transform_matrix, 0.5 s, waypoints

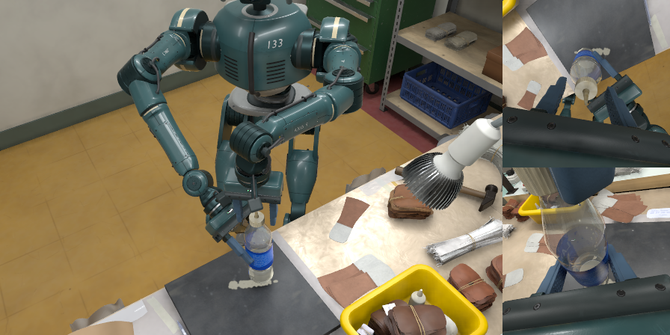R 608 120 885, 41 77 -48, 88 -47 -1, 59. L 609 121 999, -1 1 -100, 6 -100 -1, 60. Camera 1217 295 1733, -70 -21 -68, -24 97 -5
right matrix: 0.233 0.883 0.407 0.608 0.424 -0.469 0.775 0.120 0.875 -0.008 -0.484 0.885; gripper: 0.059
left matrix: 0.998 0.057 -0.015 0.609 0.057 -0.998 0.005 0.121 -0.015 -0.006 -1.000 0.999; gripper: 0.060

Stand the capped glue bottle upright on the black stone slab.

right matrix: 0.240 0.882 0.406 0.616 0.429 -0.471 0.771 0.119 0.871 -0.011 -0.491 0.888; gripper: 0.049
left matrix: 0.998 0.054 -0.014 0.551 0.054 -0.999 0.005 0.131 -0.014 -0.006 -1.000 1.047
